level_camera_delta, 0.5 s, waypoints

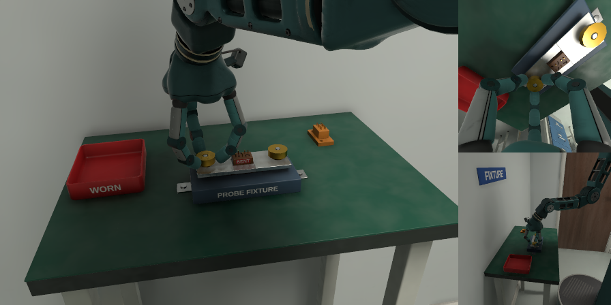R -45 268 486, 0 100 0, 40 0 -92, 28, tips 0 -23 151, 20 11 152, -19 11 151. Base. Camera 326, -2 48 88, 100 4 0

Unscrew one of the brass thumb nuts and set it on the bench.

R500500499500539500511t500495502i505503501m495503500 B500500500
